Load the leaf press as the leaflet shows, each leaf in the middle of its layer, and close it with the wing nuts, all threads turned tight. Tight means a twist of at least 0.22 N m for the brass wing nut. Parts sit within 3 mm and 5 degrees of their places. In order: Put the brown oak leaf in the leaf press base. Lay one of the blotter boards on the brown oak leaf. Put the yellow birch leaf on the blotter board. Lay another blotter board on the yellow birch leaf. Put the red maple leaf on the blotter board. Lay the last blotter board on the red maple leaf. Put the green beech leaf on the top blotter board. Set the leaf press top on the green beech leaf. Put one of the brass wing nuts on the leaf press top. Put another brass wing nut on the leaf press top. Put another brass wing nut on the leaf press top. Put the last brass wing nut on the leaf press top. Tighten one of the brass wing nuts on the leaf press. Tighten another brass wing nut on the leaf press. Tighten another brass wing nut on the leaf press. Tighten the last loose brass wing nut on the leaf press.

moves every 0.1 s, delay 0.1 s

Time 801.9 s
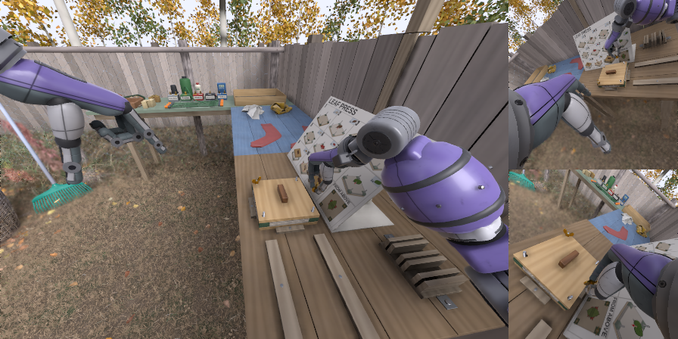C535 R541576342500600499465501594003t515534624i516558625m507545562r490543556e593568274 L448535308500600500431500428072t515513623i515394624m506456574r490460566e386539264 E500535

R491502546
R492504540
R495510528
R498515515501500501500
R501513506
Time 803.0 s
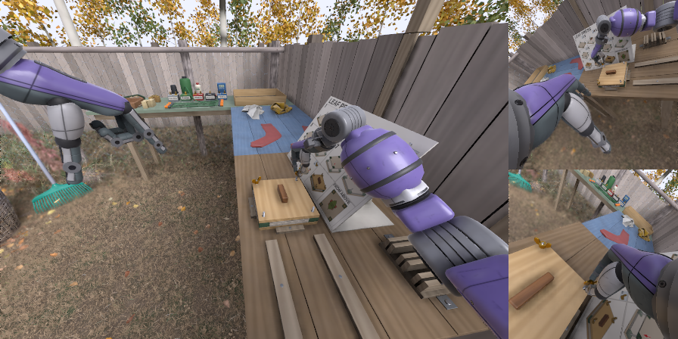C535 R536582366500600500463500593003t515534624i516558625m507545562r490543556e580564285 L448535308500600500431500428072t515513623i515394624m506456574r490460566e386539264 E500535

R500507501
R500506500
R500505500
R500505500
R500503500
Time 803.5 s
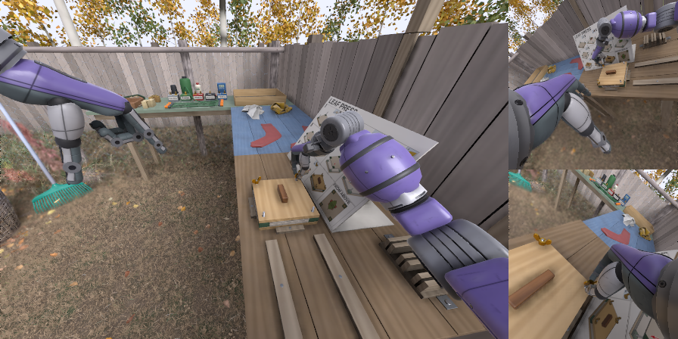C535 R536585366500600500463500593003t515534624i516558625m507545562r490543556e580566285 L448535308500600500431500428072t515513623i515394624m506456574r490460566e386539264 E500535

hold
hold
R500503500
R500505500t499508498
R501506500
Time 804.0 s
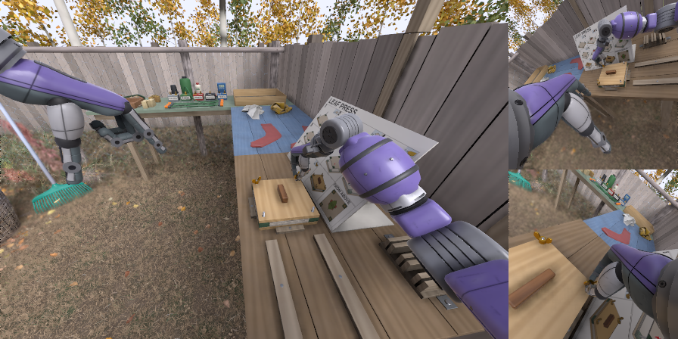C535 R536586366500600500463500593003t515534624i516558625m507545562r490543556e580566285 L448535308500600500431500428072t515513623i515394624m506456574r490460566e386539264 E500535

R501504500
R501503500
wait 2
Rt500504499i501496499
Rt500499500i500499500
Ri500501500
Rt500498500i500501500
R500501500t500498500i500502500
Rt500497500i499503500
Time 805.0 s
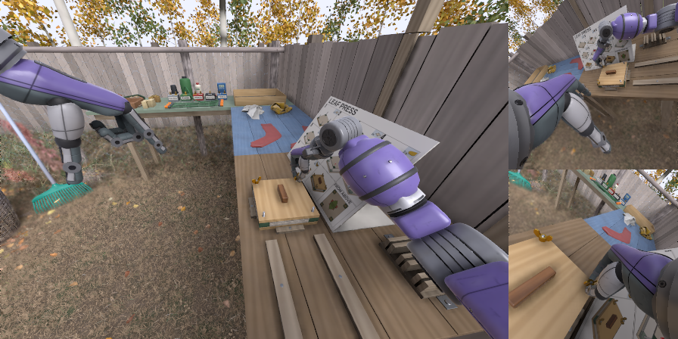C535 R537588366500600500463500593006t514532624i516560626m507545562r490543556e580567284 L448535308500600500431500428072t515513623i515394624m506456574r490460566e386539264 E500535

Rt500494500i499508500m500499504r500499504
Rr500499505
Ri500504500m500499508r500499505
Ri500501500m500500505r500499505
Rt501499500m499501504r500499505
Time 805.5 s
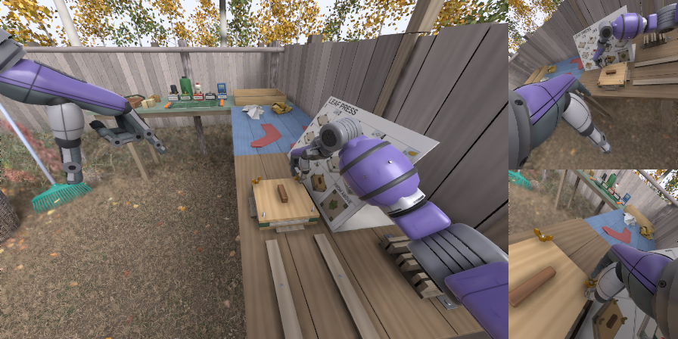C535 R537588366500600500463500593015t514526624i515568626m507543569r490542561e580567284 L448535308500600500431500428072t515513623i515394624m506456574r490460566e386539264 E500535

Rm499500502r500499504
Rm500500502
Rm500500502
Rm500500502
R500498500m500500502
R500495500
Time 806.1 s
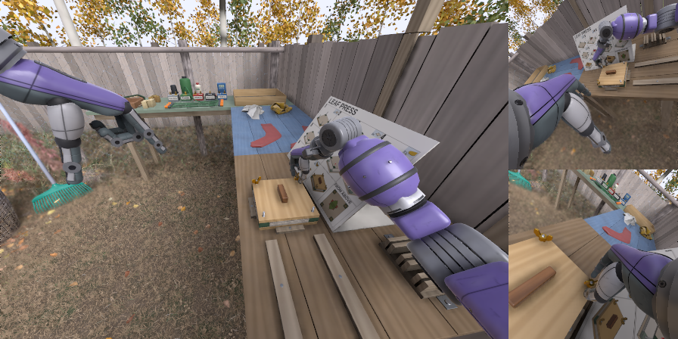C535 R536588366500600500463500593016t515525624i515568626m506544573r490540566e580567284 L448535308500600500431500428072t515513623i515394624m506456574r490460566e386539264 E500535

R500491500
R500485500
R500477500
R502477491
R505487474
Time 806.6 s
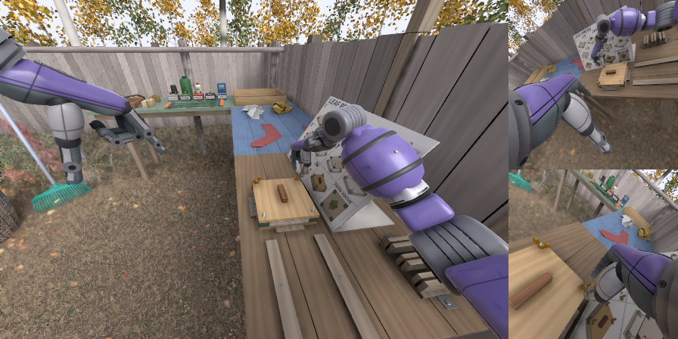C535 R537580366500600500463500593016t515525624i515568626m506544574r490540566e579564286 L448535308500600500431500428072t515513623i515394624m506456574r490460566e386539264 E500535

R510495458500501500500
R512498450
R512498447499501500500e532508472
R512497445499501500500
R513497445499502500500
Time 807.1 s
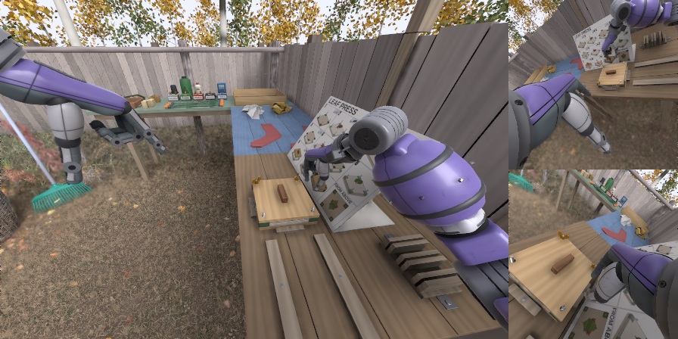C535 R542577342500600501465499594016t515525624i515568626m506544574r490540566e592568275 L448535308500600500431500428072t515513623i515394624m506456574r490460566e386539264 E500535

R514498446499502500500
R519499451499503500500
R526501457498506500500
R535503464498509500500
R543504471499512500500
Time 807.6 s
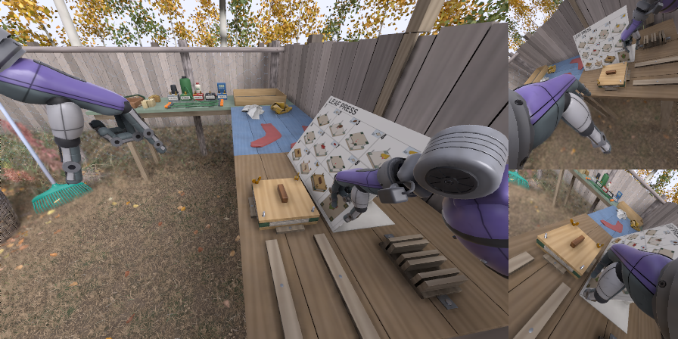C535 R552576317500600501472499596016t515525624i515568626m506544574r490540566e608568256 L448534308501600500431500428072t515513623i515394624m506456574r490460566e386539264 E500535

R548505476499513500500e529478444
R549505479499513500500e515495449
R548505484500513500500e501514458
R552507489500512500500e494522464
R553508495499510499500e493518473
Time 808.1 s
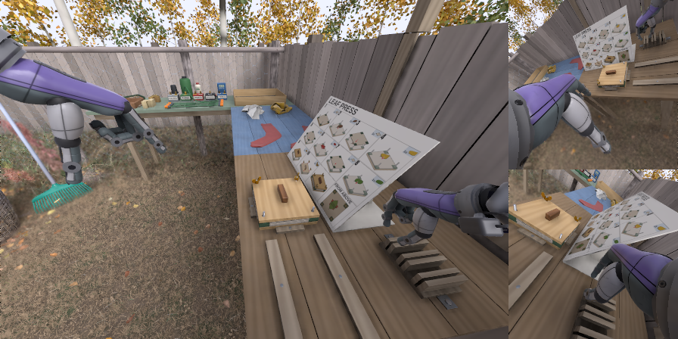C535 R578578306499600501495499600016t515525624i515568626m506544574r490540566e619565229 L448534308501600500431501428072t515513623i515394624m506456574r490460566e386539264 E500535

R554510502499507499500e493514482
R554510509499505499500
R553510512500505499500
R553510514500504499500
R551510515500504500500
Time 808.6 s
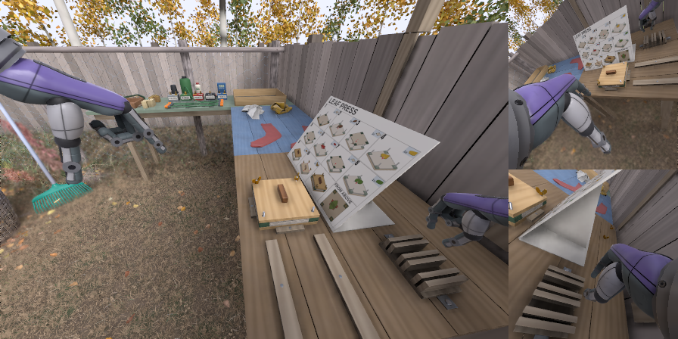C535 R606583308500600500507500600016t515525624i515568626m506544574r490540566e616571220 L448534308500600500431500428072t515513623i515394624m506456574r490460566e386539264 E500535

R544508520500504500500
R534507528500504499500
R522506538500503499500
R510505546501503499500e504482536
R503503550501503499500e496492544
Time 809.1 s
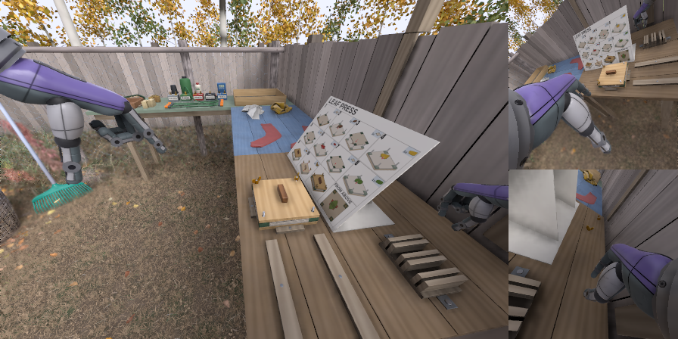C535 R624587321499600499512501599016t515525624i515568626m506544574r490540566e619564228 L448534308500600500431500428072t515513623i515394624m506456574r490460566e386539264 E500535

R498502550501503500500
R496501548501503500500
R495501543501502499500
R495500532501501499500
R496500516
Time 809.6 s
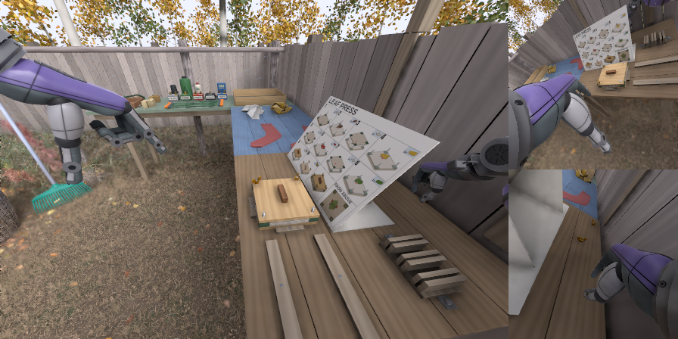C535 R625588345499600499518501598016t515525624i515568626m506544574r490540566e613563252 L448535308500600500431500428072t515513623i515394624m506456574r490460566e386539264 E500535

hold
hold
hold
B500499501
R500500501 B500494506
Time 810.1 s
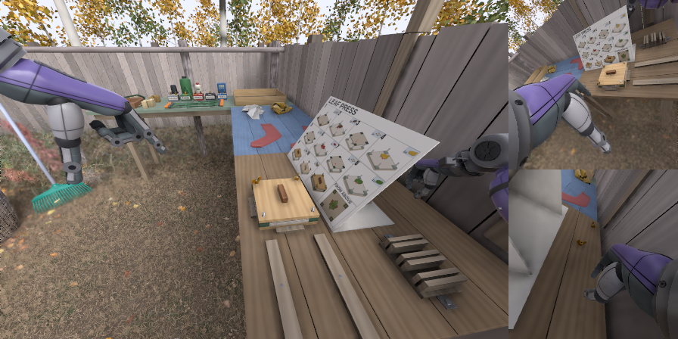C535 R624588349500600500518500598016t515525624i515568626m506544574r490540566e611563256 L448535308500600500431500428072t515513623i515394624m506456574r490460566e386539264 E500535

B500486513
B499478520
B499472525
B500469527
B500469528
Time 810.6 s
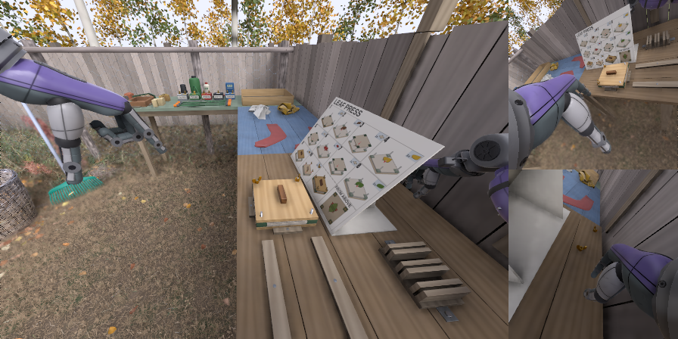C535 R624588350500600500518500598016t515525624i515568626m506544574r490540566e610563255 L448535308501600500431501428072t515513623i515394624m506456574r490460566e385539265 E500535

B500473524
B500479519
B500487512
hold
hold
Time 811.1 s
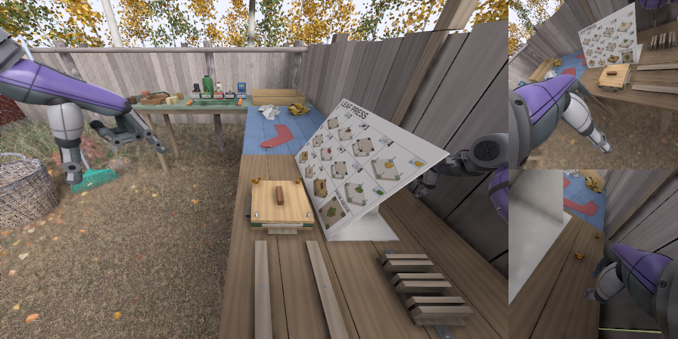C535 R624588350500600500518500598016t515525624i515568626m506544574r490540566e611563256 L448535308500600500431500428072t515513623i515394624m506456574r490460566e386539264 E500535

R498500502500499500500 B500500500
R495502512500494500500
R493506524500489500500
R490508532500486500500
R487507535500484500500
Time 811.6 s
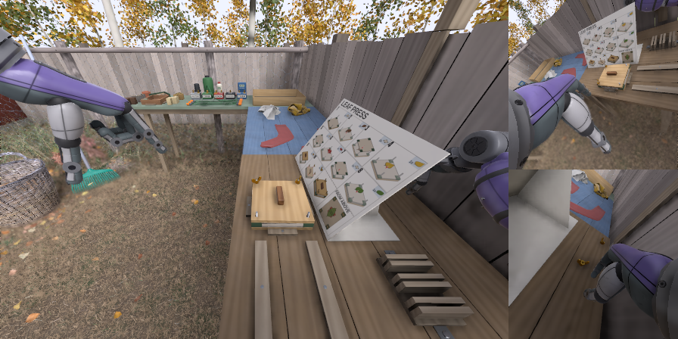C535 R621590356500600500507500600016t515525624i515568626m506544574r490540566e608562261 L448535308500600500431500428072t515513623i515394624m506456574r490460566e386539264 E500535

R488506532500485499500
R491505524500489499500
R495503513501494499500
hold
hold
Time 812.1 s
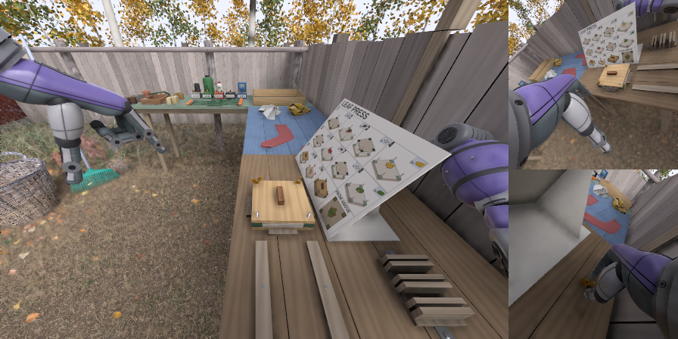C535 R617592369501600500487500599016t515525624i515568626m506544574r490540566e598555277 L448535308500600500431500428072t515513623i515394624m506456574r490460566e386539264 E500535

R501500500
hold
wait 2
R498506505
R497513510
R497516508
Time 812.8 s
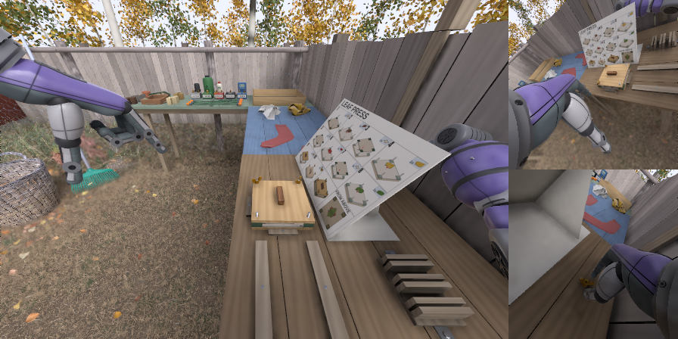C535 R617592369501600500487500599016t515525624i515568626m506544574r490540566e597555278 L448535308500600500431500428072t515513623i515394624m506456574r490460566e386539264 E500535

R499514503500500500500
R500508500
hold
hold
Rt500503500i500496500
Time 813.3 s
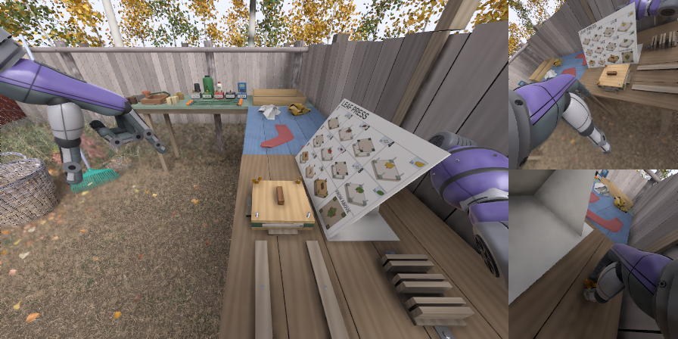C535 R616598372500600500487500599016t515525624i515568626m506544574r490540566e595555280 L448535308500600500431500428072t515513623i515394624m506456574r490460566e386539264 E500535

Rt500505500i500494500
Ri500494500
Rt500504500i501493500
Rt500504500i501493500
Rt500504500i501493500
Rt500504500i501493499
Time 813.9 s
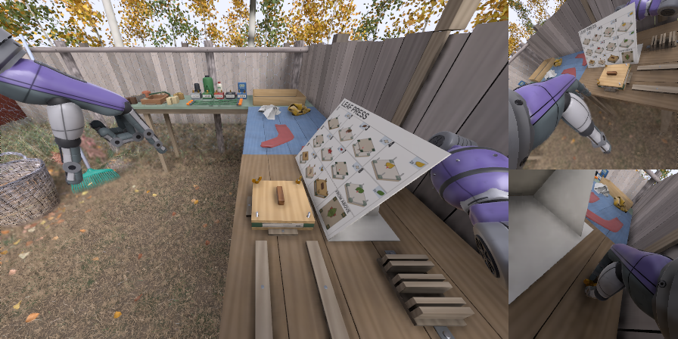C535 R616598372500600500487500599006t515531624i516560626m506544574r490540566e595555280 L448535308500600500431500428072t515513623i515394624m506456574r490460566e386539264 E500535

Rt500502499i501495498
Rt500507498i501492497m500500498r500500499
Rt501509497i501491497m500500497r500500497
Rm500500497
Rt501509497m500500497r500500497
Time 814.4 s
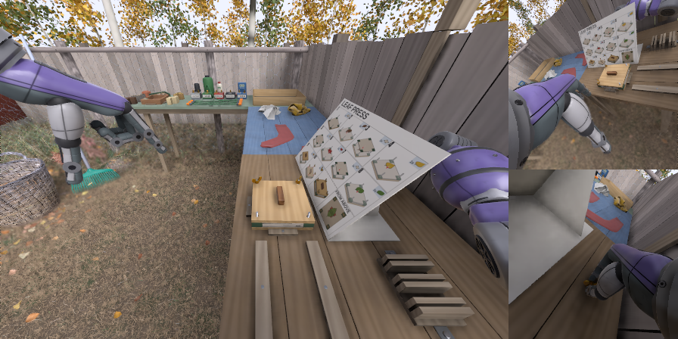C535 R616598372500600500487500599003t515532624i516557626m506544573r490540565e595555280 L448535308500600500431500428072t515513623i515394624m506456574r490460566e386539264 E500535

Rm500500497r500500497
Rm500500497
Rm500500497r500501497
R500500500
R500493500t502509498m500500497r500501497
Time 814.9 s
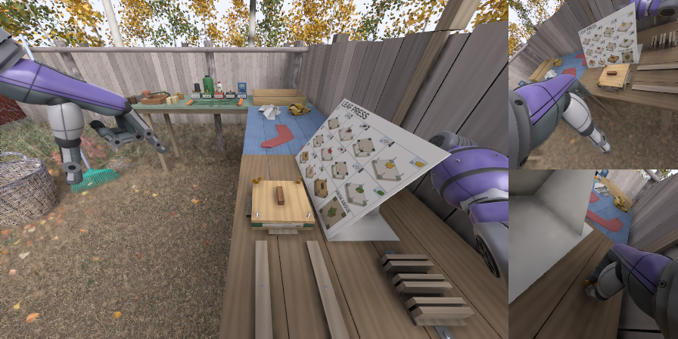C535 R616598372500600500487500599003t515533624i516557626m506544568r490541560e595555280 L448535308500600500431500428072t515513623i515394624m506456574r490460566e386539264 E500535

R501486498500501500500
R504481492500504500500m500500497r500501498
R506482483500507500500
R510486472500511500500
R512491465500513501500m500501499r500501499
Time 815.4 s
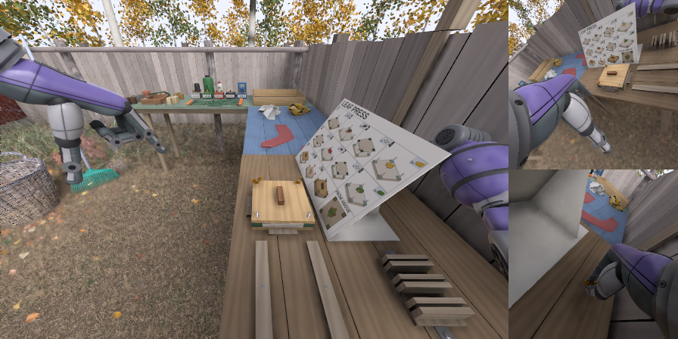C535 R618592368501600500493500600003t515533624i516557626m507544564r490542556e599557275 L448535308500600500431500428072t515513623i515394624m506456574r490460566e386539264 E500535

R512494465500513501500
R511495467500513500500
R509496473499511500500
R507497479499508501500
R504498489500504501500
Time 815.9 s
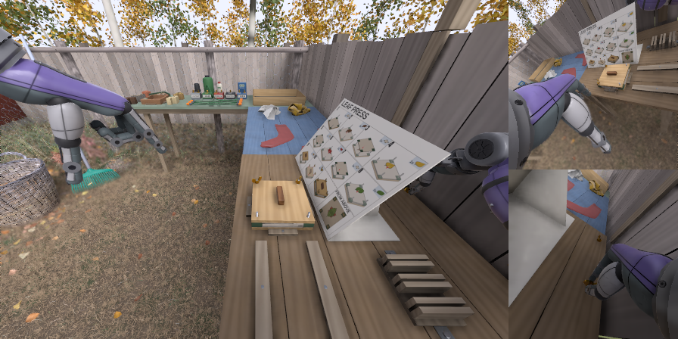C535 R623588352501600501514499599003t515533624i516557626m507545563r490543555e611563257 L448535308500600500431500428072t515513623i515394624m506456574r490460566e386539264 E500535

hold
hold
hold
hold
B500505496
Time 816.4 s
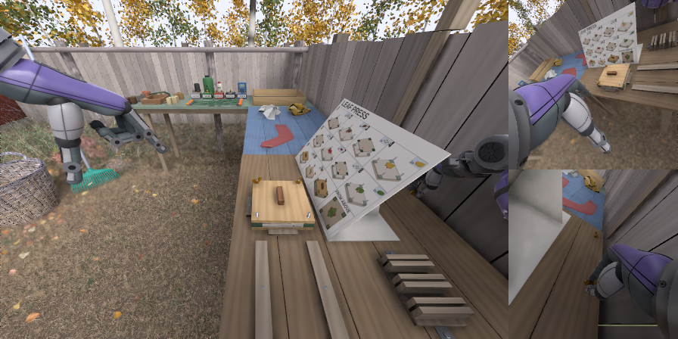C535 R624587348500600500519500598003t515533624i516557626m507545563r490543555e612563254 L448535308500600500431500428072t515513623i515394624m506456574r490460566e386539264 E500535

B500512490
B501520483
R498499500 B502527478
B502530475
B502530474
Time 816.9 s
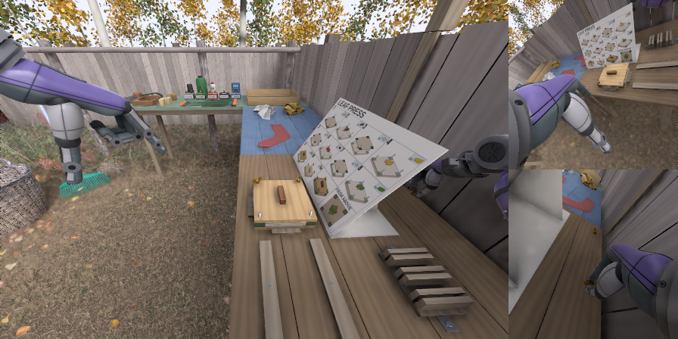C535 R624588348500600500519500598003t515533624i516557626m507545563r490543555e613563255 L448535308500600500431500428072t515513623i515394624m506456574r490460566e387539263 E500535

B501527477
B501522481
B501513488
B500505495
hold
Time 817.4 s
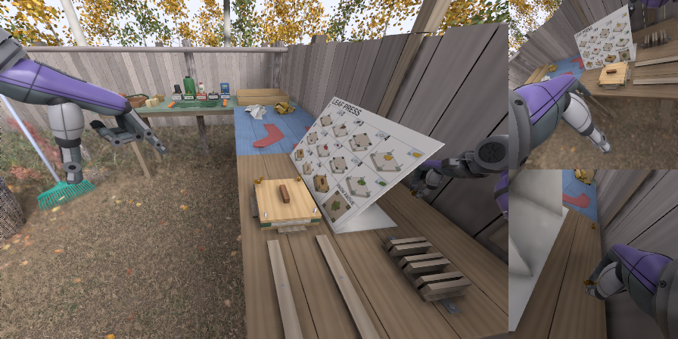C535 R625587348500600500519500598003t515533624i516557626m507545563r490543555e613563254 L448535308501600500431501428072t515513623i515394624m506456574r490460566e387539264 E500535

hold
hold
hold
hold
hold
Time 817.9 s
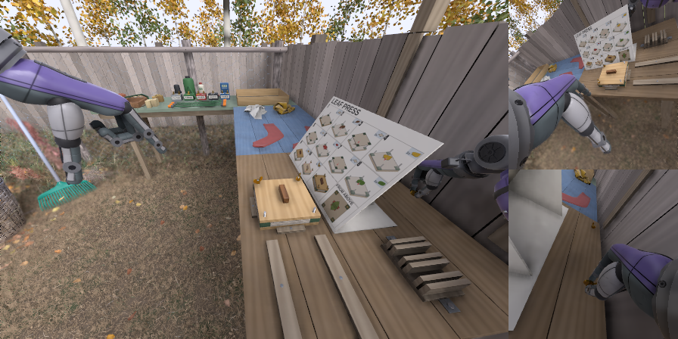C535 R624588348500600500519500598003t515533624i516557626m507545563r490543555e612563254 L448535308500600500431500428072t515513623i515394624m506456574r490460566e386539264 E500535

R501499487500499500500
R502499473
R503500461500498500500
R502500456e517493454
R501498451499497501500e511500452
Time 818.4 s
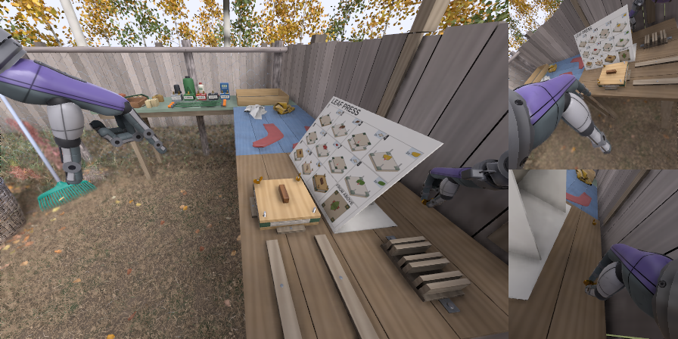C535 R625587336500600501517499598003t515533624i516557626m507545563r490543555e617562243 L448535308500600500431500428072t515513623i515394624m506456574r490460566e386539264 E500535

R499498451499496501500e503509457
R494498455499497500500e497516463
R485496461499497500500
R473494470499497500500
R462493477499497500500
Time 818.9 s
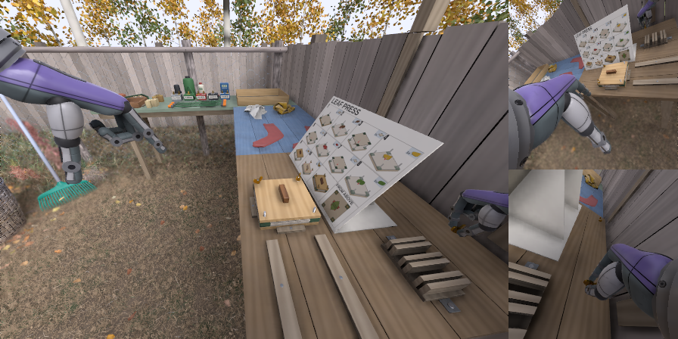C535 R622586314500600501512499599003t515533624i516557626m507545563r490543555e618567222 L448534308500600500431500428072t515513623i515394624m506456574r490460566e386539264 E500535

R454493483499497501500
R452492487499496501500
R449492489499496501500
R450492490500496500500
R449492494500495500500
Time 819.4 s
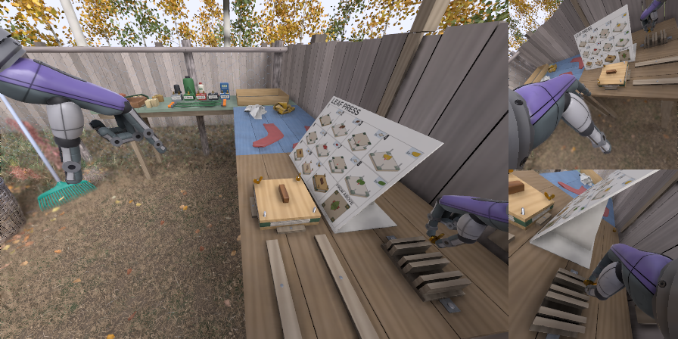C535 R596581304500600500505500600003t515533624i516557626m507545563r490543555e616570219 L448534308500600500431500428072t515513623i515394624m506456574r490460566e386539264 E500535

R450492500499493501500
R450493507499490501500e508480530
R451494513500488501500e503483538
R452494517500487501500e497491544
R454495520500487501500e489502547
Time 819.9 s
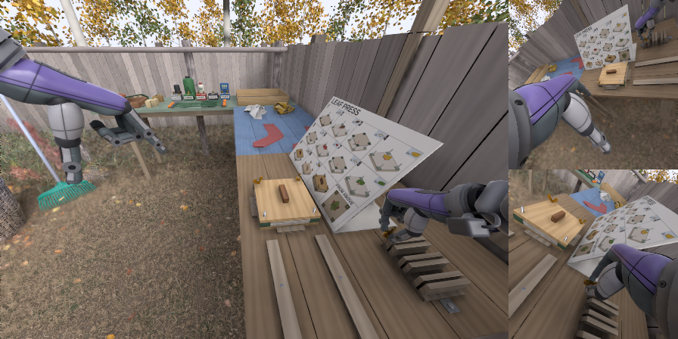C535 R569578307501600500489501599003t515533624i516557626m507545563r490543555e620562232 L448535308500600500431500428072t515513623i515394624m506456574r490460566e386539264 E500535

R453495521500486501500e479513551
R452495520501485501500
R450497519501484501500
R450498517500483501500
R451500515500483500500
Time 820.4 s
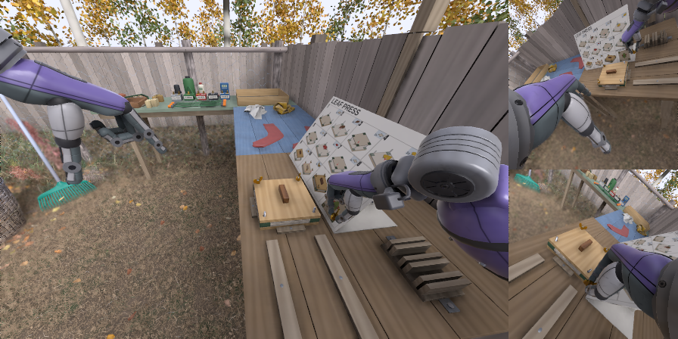C535 R544576317500600500463500593003t515533624i516557626m507545563r490543555e608567258 L448535308500600500431500428072t515513623i515394624m506456574r490460566e386539264 E500535

R451501513501482500500
R451502512501482501500
R450502513500482501500
R454502512500483500500
R461503510500485500500
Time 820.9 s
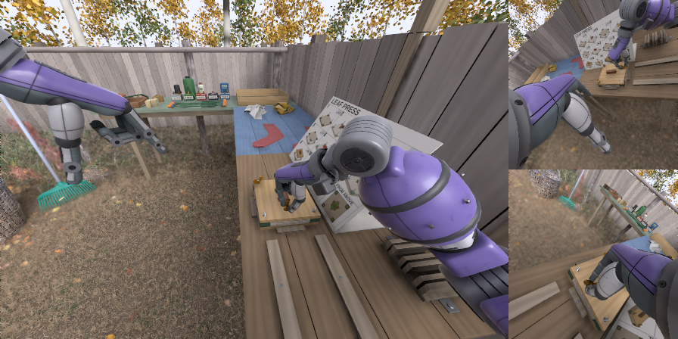C535 R517577324500600499434501575003t515533624i516557626m507545563r490543555e589570276 L448535308500600500431500428072t515513623i515394624m506456574r490460566e386539264 E500535

R472508507501490501500
R486514503501495501500
R495512501
R498506500
hold
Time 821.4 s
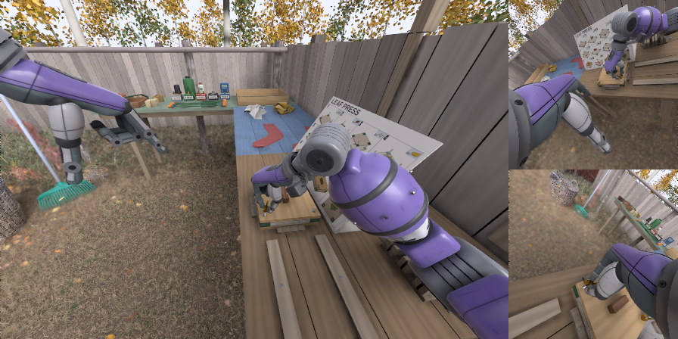C535 R507581327500600500425500566003t515533624i516557626m507545563r490543555e580572281 L448535308500600500431500428072t515513623i515394624m506456574r490460566e386539264 E500535

hold
hold
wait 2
R500502501
R500505502
R500506501
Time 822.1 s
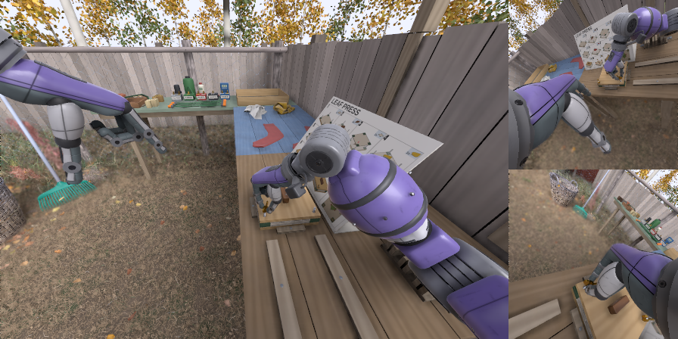C535 R507582327500600500425500566003t515533624i516557626m507545563r490543555e580572280 L448535308500600500431500428072t515513623i515394624m506456574r490460566e386539264 E500535

R500506500
R500505500
R500505500
R500504500
hold
